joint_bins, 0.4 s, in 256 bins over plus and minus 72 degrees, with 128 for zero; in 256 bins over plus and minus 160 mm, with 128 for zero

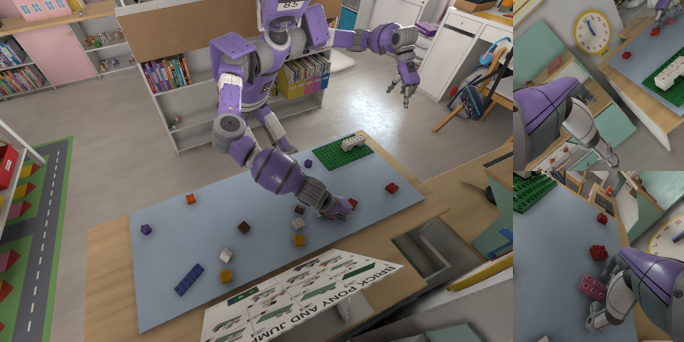R joints 114 47 -99 67 120 -45 -51, 628 -235 9, 0 0 -100, 56 83 0, 29, tips 16 16 107, 16 77 108, 6 44 74, -10 40 66. L joints 65 69 -15 115 77 -77 5, 500 311 162, 0 0 -100, -90 43 0, 71, tips 15 12 123, 15 -104 124, 6 -44 74, -10 -41 66. Torso joints 326. Base. Camera 789 -665 753, -51 38 -77, 65 76 -5

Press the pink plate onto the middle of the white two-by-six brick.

128 128 128 129 127 128 129 61 128 132 128 129 124 128 128 128 128 128 128 128 128 128 128 128 128 128 128 189 128 128 128 128 128 128 128 128 128 128 128 128 128 128 128 128
